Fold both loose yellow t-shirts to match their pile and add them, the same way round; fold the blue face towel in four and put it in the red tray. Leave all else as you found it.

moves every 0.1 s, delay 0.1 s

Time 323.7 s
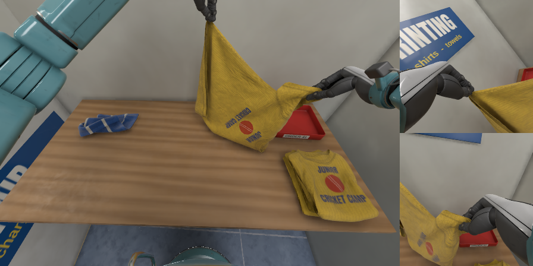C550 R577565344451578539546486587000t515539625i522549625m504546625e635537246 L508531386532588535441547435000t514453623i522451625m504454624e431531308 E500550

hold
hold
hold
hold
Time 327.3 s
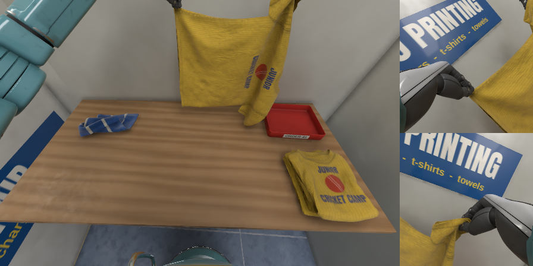C550 R564513388467579551522454586000t514539625i522549625m504546625e610521288 L482527404529583548457556429000t514453623i522451625m504454624e424530307 E500550

R495487519503498498500 L488500510501499500500
R496488517503499498500 L491499509501499500500
R498493510 L494501505
hold
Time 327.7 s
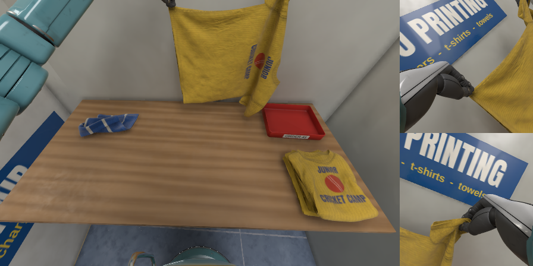C550 R562509395468579553518450585000t514539625i522549625m504546625e604519293 L478527408529582550458557429000t514453623i522451625m504454624e425530307 E500550

R501500500 L500500500
hold
hold
hold
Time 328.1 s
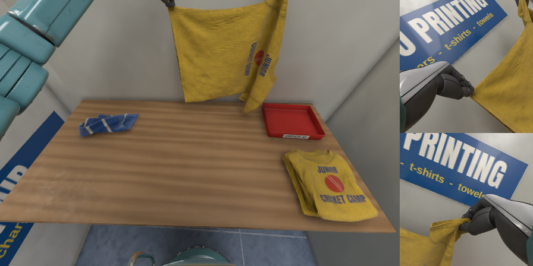C550 R562509395469578553519450585000t514539625i522549625m504546625e604519293 L478527408529582550458557429000t514453623i522451625m504454624e425530307 E500550

hold
hold
hold
R500500500500499500500
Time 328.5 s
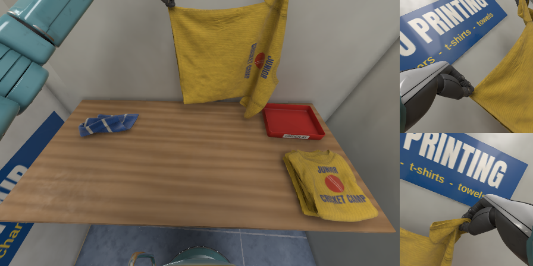C550 R562509395469578553519450585000t514539625i522549625m504546625e604519293 L478527408529582550458557429000t514453623i522451625m504454624e425530307 E500550

hold
hold
hold
hold
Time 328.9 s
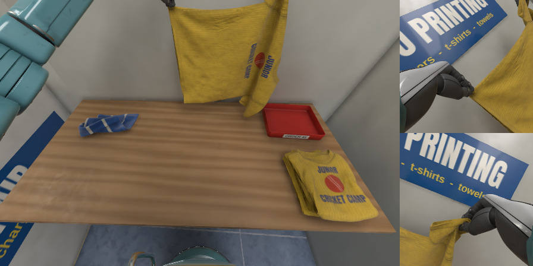C550 R562509395468578553518450585000t514539625i522549625m504546625e604519293 L478527408529582550458557429000t514453623i522452625m504454624e425530307 E500550

hold
hold
hold
hold
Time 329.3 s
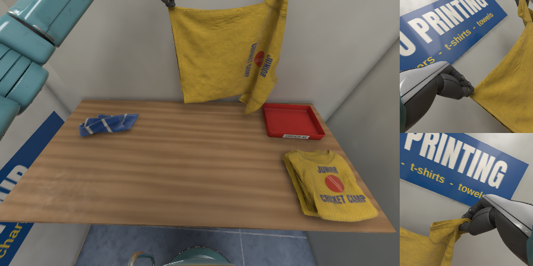C550 R562509395468578553518450585000t514539625i522549625m504546625e605519293 L478527408529582550458557429000t514453623i522452625m504454624e425530307 E500550

hold
hold
hold
hold
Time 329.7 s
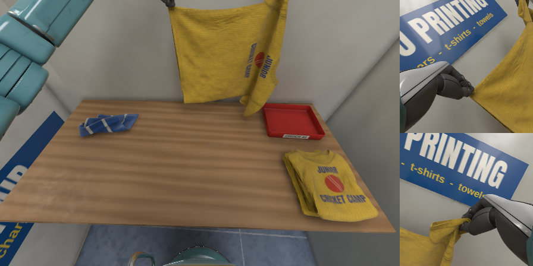C550 R562509395468578553518450585000t514539625i522549625m504546625e604519293 L478527408529582550458557429000t514453623i522452625m504454624e425530307 E500550

hold
hold
hold
hold
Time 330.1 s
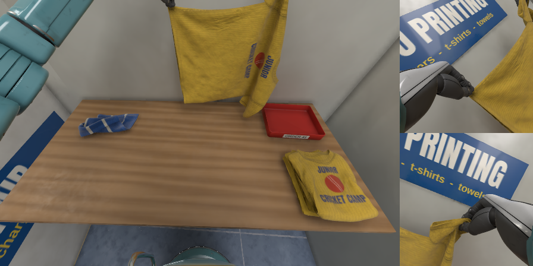C550 R562509395468578553518450585000t514539625i522549625m504546625e604519293 L478527408529582550458557429000t514453623i522452625m504454624e425530307 E500550

hold
hold
hold
hold
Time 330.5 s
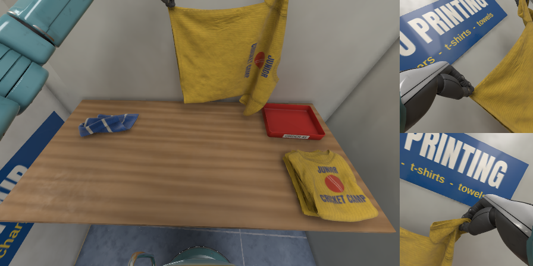C550 R562509395468578553518450585000t514539625i522549625m504546625e604519293 L478527408529582550458557429000t514453623i522452625m504454624e425530307 E500550

hold
hold
hold
hold
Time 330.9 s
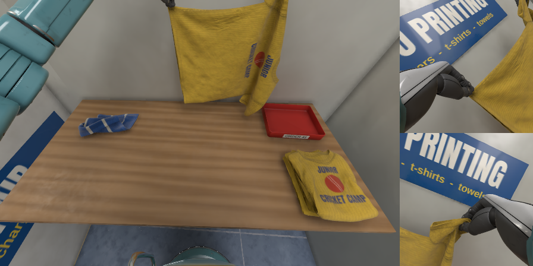C550 R562509395468578553518450585000t514539625i522549625m504546625e604519293 L478527408529582550458557429000t514453623i522452625m504454624e425530307 E500550

hold
hold
hold
hold
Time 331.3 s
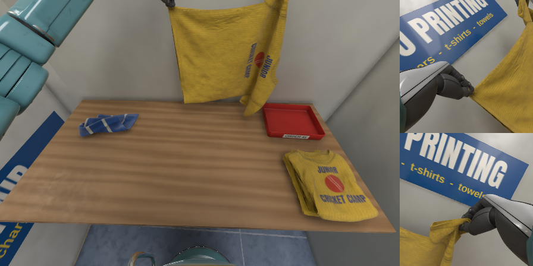C550 R562509395468578553518450585000t514539625i522549625m504546625e604519293 L478527408529582550458557429000t514453623i522452625m504454624e425530307 E500550

hold
hold
hold
hold
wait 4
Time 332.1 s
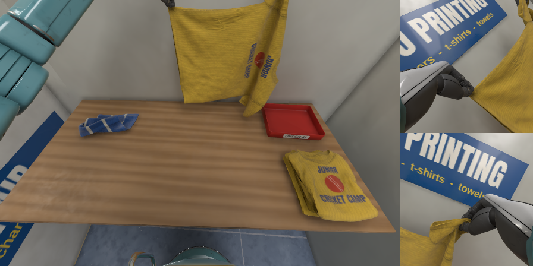C550 R562509395468578553518450585000t514539625i522549625m504546625e604519293 L478527408529582550458557429000t514453623i522452625m504454624e425530307 E500550

hold
hold
hold
R500500500500505501500 L500494500
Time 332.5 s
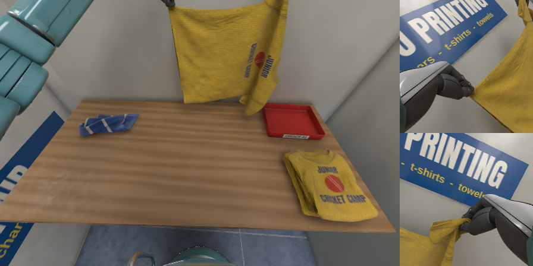C550 R562509395468578553518450585000t514539625i522549625m504546625e604519293 L478527408529582550458557429000t514453623i522451625m504454624e425530307 E500550

R499501499501509501500 L500487500500500499500
R498503498501512502500 L500482500501500499500
R499504498501514502500 L499481500
R499504498501515502500 L499480500
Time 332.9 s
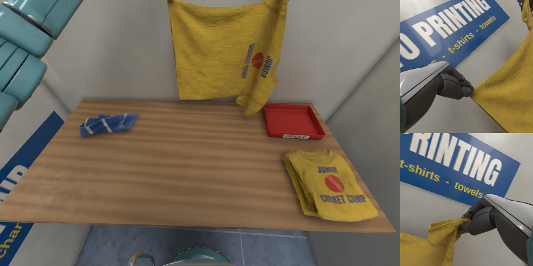C550 R562510395475577559533450580000t514539625i522549625m504546625e604519293 L478521408529581550459558430000t514453623i522452625m504454624e427526308 E500550

R499503498502515502500 L499478500501500500500
R498503498502516502500 L500478499
R498503498501516502500 L499478499501499499500
R498503498501515502500e487495507 L499479500501499499500
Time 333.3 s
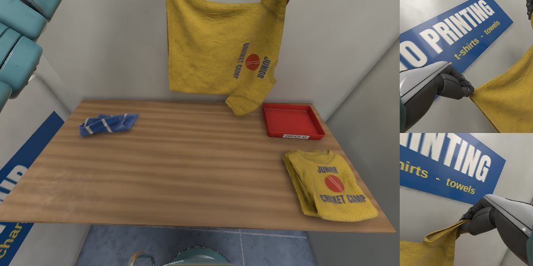C550 R562511394486575564549449570000t514539625i522549625m504545625e601519295 L478513407529581551459559430000t514453623i522452625m504454624e430522307 E500550

R499503499502514502500 L499480501
R499503499502513502500 L500482500501500500500
R500503499501511502500 L500485500
R499501499500507501500 L500491500
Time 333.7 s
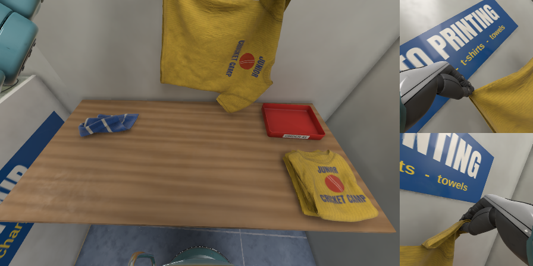C550 R562512394497573568565450557000t515539625i522549625m504545625e595517298 L477504408530580552460560431000t514453623i522452625m504454624e435514306 E500550

R499500500
hold
hold
hold
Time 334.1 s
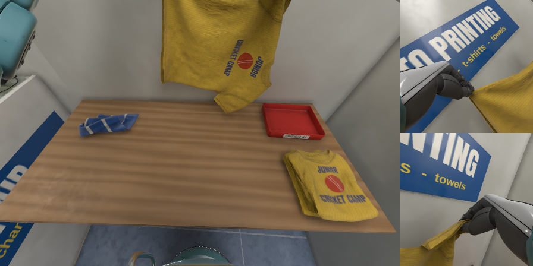C550 R562512394499573568567450555000t515539625i522549625m504545625e594517299 L478503408530580552460560431000t514453623i522452625m504454624e436513306 E500550

hold
hold
hold
hold
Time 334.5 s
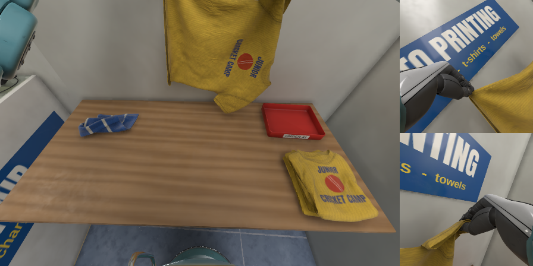C550 R562512394499573568566450555000t515539625i522549625m504545625e594517299 L477503408530580552460560431000t514453623i522452625m504454624e436513306 E500550

hold
hold
hold
hold
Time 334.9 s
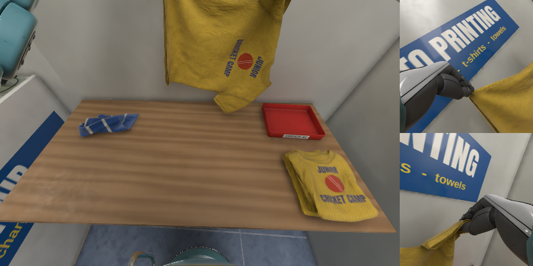C550 R562512394499573568566450555000t515539625i522549625m504545625e594517299 L477503408530580552460560431000t514453623i522452625m504454624e436513306 E500550

hold
hold
hold
hold
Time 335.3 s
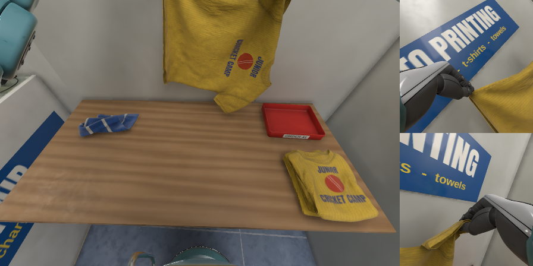C550 R562512394499573568566450555000t515539625i522549625m504545625e594517299 L477503408530580552460560431000t514453623i522452625m504454624e436513306 E500550

hold
hold
hold
hold
hold
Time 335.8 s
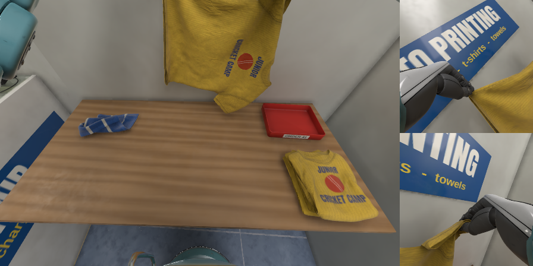C550 R562512394499573568566450555000t515539625i522549625m504545625e594517299 L477503408530580552460560431000t514453623i522452625m504454624e436513306 E500550

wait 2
R501501499499496500500 L499507499
R501502499498491499500 L499514497499500500500
R501503498498488499500 L498520496
R500505496498487499500 L498521494499501501500
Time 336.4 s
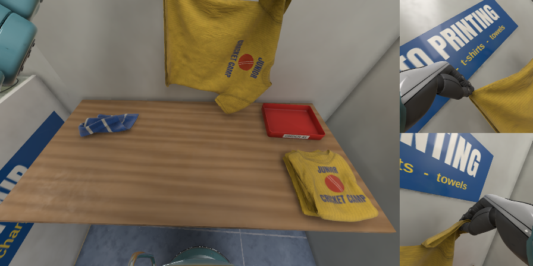C550 R562513393494575566561450562000t515539625i522549625m504545625e598518297 L477507407530580552460559430000t514453623i522452625m504454624e431518307 E500550

R500506495498486498500e517503490 L498522492498501501500e479516500
R499507494497486498500 L498522491498500501500
R498509492496487499500 L497522490497500501500
R498512490496489500500 L496522489497500502500
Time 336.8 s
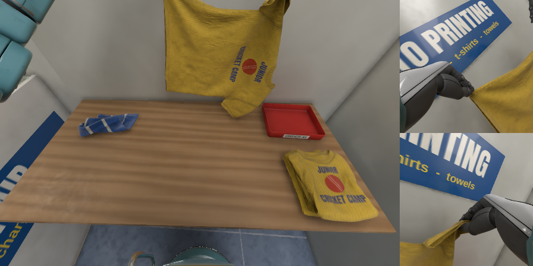C550 R561516391483577561546452574000t515539625i522549625m504546625e605520293 L476517404528582550459557429000t514453623i522452625m504454624e422525306 E500550

R498514488496490501500 L496521488496500502500
R497515486495490501500 L496521486496499502500
R496517484495490500500 L495520485497499501500
R495518482496490500500 L494518485497500501500
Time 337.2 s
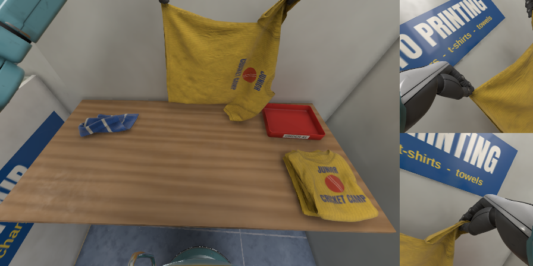C550 R559522385474581553535457583000t514539625i522549625m504546625e610524289 L474526398526585546458553426000t514453623i522452625m504454624e414531305 E500550

R495519482496491500500 L494516485497500502500
R496519482496492500500 L495514485497500502500
R496518483496493501500 L496513486497500501500
R496516485497493501500 L496511488497500501500
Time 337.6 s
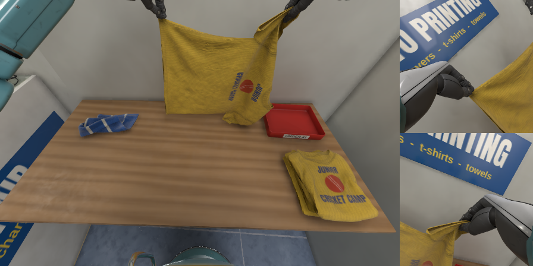C550 R557530377468584544524462589000t514539625i522549625m504546625e616527285 L472532392524587543457549424000t514453623i522452625m504454624e408535302 E500550

R497509490498496500500 L497506493
hold
L500500500
L500500500
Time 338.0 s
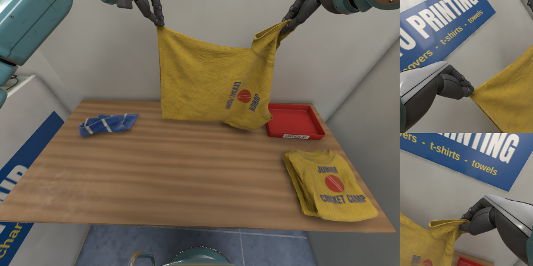C550 R556534374466585541520464591000t514539625i522549625m504546625e617528283 L471535389523588541457547423000t514453623i522452625m504454624e407536301 E500550

hold
hold
hold
hold
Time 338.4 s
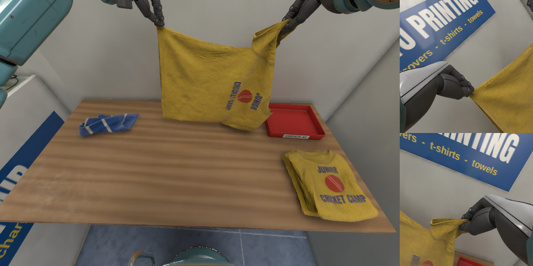C550 R556533374466585541520464591000t514539625i522549625m504546625e617528283 L471535389523588541457547423000t514453623i522452625m504454624e407536301 E500550

hold
hold
hold
hold
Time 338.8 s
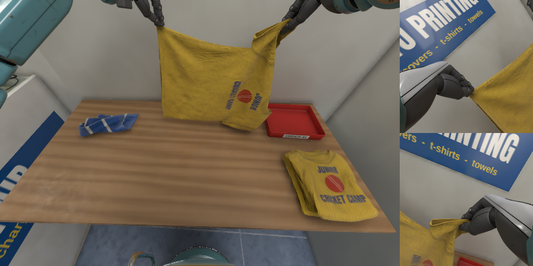C550 R556533374466585541520464591000t514539625i522549625m504546625e617528283 L471535389523588541457547423000t514453623i522452625m504454624e407536301 E500550

hold
hold
hold
hold
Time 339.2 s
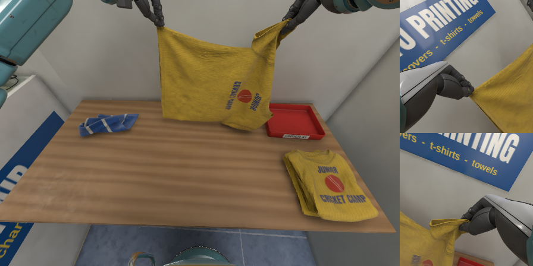C550 R556533374466585541520464591000t514539625i522549625m504546625e617528283 L471535389523588541457547423000t514453623i522452625m504454624e407536301 E500550

hold
hold
hold
hold
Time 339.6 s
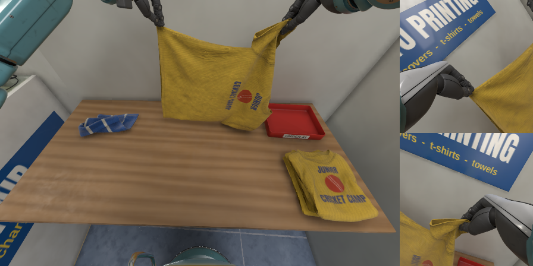C550 R556533374466585541520464591000t514539625i522549625m504546625e617528283 L471535389523588541457547423000t514453623i522452625m504454624e407536301 E500550

hold
hold
hold
hold
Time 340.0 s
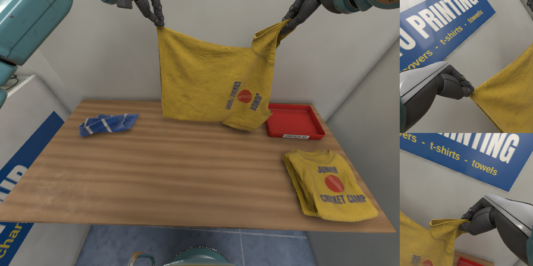C550 R556533374466585541520464591000t514539625i522549625m504546625e617528283 L471535389523588541457547423000t514453623i522452625m504454624e407536301 E500550

hold
hold
hold
hold
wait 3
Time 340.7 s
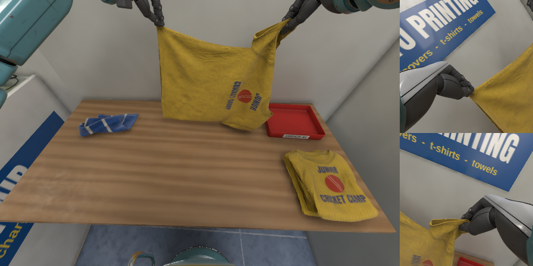C550 R556533374466585541520464591000t514539625i522549625m504546625e617528283 L471535389523588541457547423000t514453623i522452625m504454624e407536301 E500550

hold
hold
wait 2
R500501499 L500501499
R499505495499499500500 L499505494499500501500
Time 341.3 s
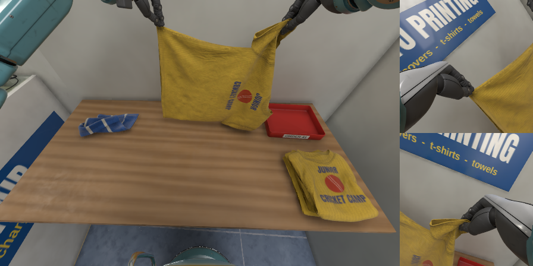C550 R556533374466585541520464591000t514539625i522549625m504546625e617528283 L471535389523588541457547423000t514453623i522452625m504454624e406536301 E500550

R497510490497498501500e505500495 L497509489498499501500e490500495
R495513487497498501500e505500494 L495512486498499501500
R495514485497499500500 L495513485498500501500
R496516484496499500500 L495515484497500501500
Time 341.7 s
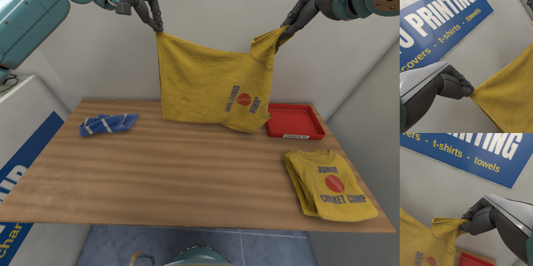C550 R555538369464586537518467593000t514539625i522549625m504546625e619529281 L469539384521589539457545422000t514453623i522452625m504454624e402537299 E500550

R496517484496498501500 L495516484497500502500
R495518483496498501500 L495516483497500502500
R494518482495498501500 L495517482497499502500
R494518482495498501500 L494518481497499501500
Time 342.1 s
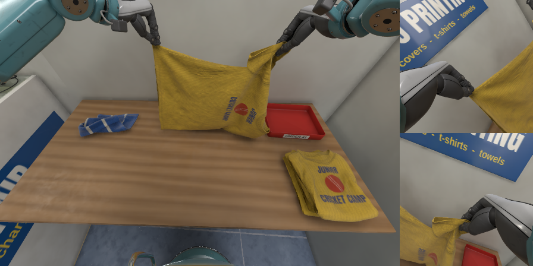C550 R553545362463587532516473595000t514539625i522549625m504546625e621531278 L467546377519591536456541420000t514453623i522452625m504454624e396540295 E500550

R495520481495498501500 L495518481497500501500
R494521480495498500500 L495519481496500502500
R494520480494498500500 L495520480495499502500
R493521480494497500500 L494520479495499502500
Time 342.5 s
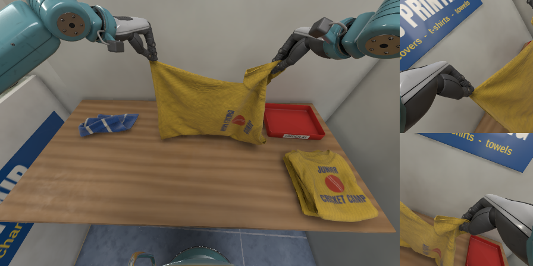C550 R550554354461589525514479597000t514539625i522549625m504546625e623534275 L465554369517593532456536418000t514453623i522452625m504454624e391543291 E500550

R493522479493497500500 L494520479495499503500
R494522478493498500500 L495521479494499503500
R493522478493498500500 L495522479494498503500
R493522478493498500500e501500497 L494522479494498502500
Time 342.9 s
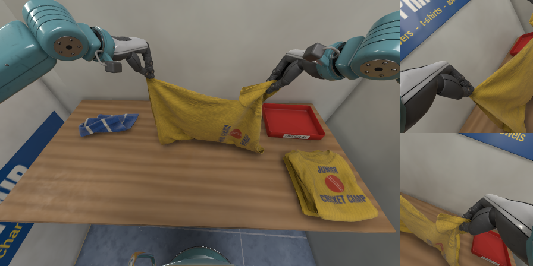C550 R547563344460591515511489599000t514539625i522549625m504546625e625536273 L462562360513596525456528414000t514454623i522452625m504454624e387545287 E500550

R492523477492498499500e503501497 L494522479494499502500
R492523477492498499500 L495522478494499503500
R492524477492498500500 L495523478494498503500
R493523477493497500500 L495522478494498503500
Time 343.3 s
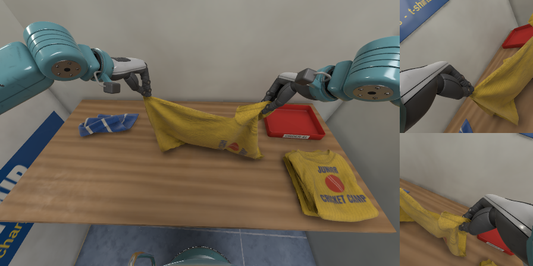C550 R544571335461592505508498600000t514539625i522549625m504546625e625537272 L460571351509598518457520412000t514454623i522452625m504454624e385547284 E500550

R493523477493497500500 L495523478494499503500e493502491
R493524477492498500500 L494523479494499503500e493501491
R493524477492498499500 L495523479494498502500
R493524477492498499500 L495524478494498502500
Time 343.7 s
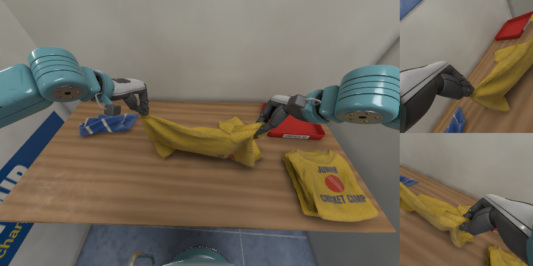C550 R541582325461592494505509599000t514539625i522549625m504546625e626540272 L458581342505599510459511410000t514453623i522452625m504454624e382549280 E500550

R494525478492498500500 L495524478494499503500
R495525478493497500500 L495524479494499503500
R495524478493498500500 L496523479494498503500
R496524479492498499500 L496524479494498502500
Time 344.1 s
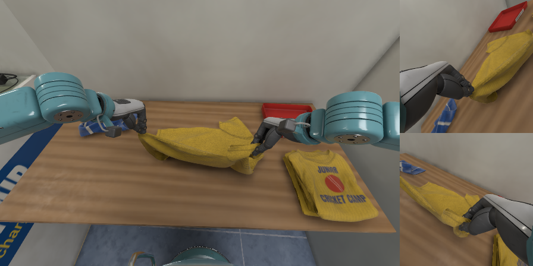C550 R539593314462591481501521598000t514539625i522549625m504546625e625544272 L455592331501600501461501408000t514453623i522452625m504454624e379552276 E500550

R496524480492498498500 L495524480495498502500
R496525480492498497500 L495524480496497502500
R496524480492499497500 L496524480496497502500
R497524480492499497500e495507506 L496524480496497502500
